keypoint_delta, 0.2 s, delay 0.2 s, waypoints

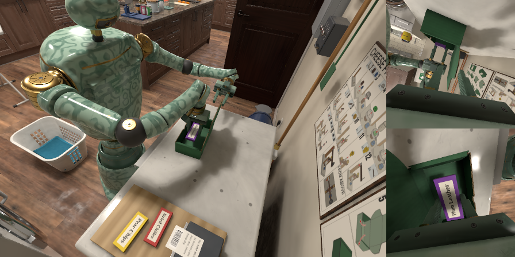R 45 574 578, -1 100 1, -94 -1 34, 44. L 168 519 738, -37 25 -89, 93 13 -35, 37. Base. Camera 656, 5 70 72, 100 -7 0

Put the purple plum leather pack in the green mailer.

R505557517498500499507501499 L500498499499503502499504502 B500500500
